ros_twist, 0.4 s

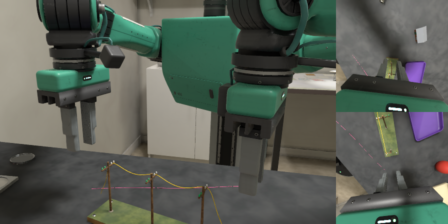R 647 202 122, 0 0 -100, 95 32 0, 26. L 551 465 123, 1 0 -100, 95 32 1, 26. Camera 845 626 298, -66 -70 -27, -73 68 0

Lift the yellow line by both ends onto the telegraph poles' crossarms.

right_twist: {linear: {x: 0.007, y: -0.026, z: 0.109}, angular: {x: 0.00, y: 0.00, z: 0.00}}
right_gripper: {position: 0.026}
left_twist: {linear: {x: -0.008, y: 0.026, z: 0.107}, angular: {x: 0.00, y: 0.00, z: 0.00}}
left_gripper: {position: 0.026}
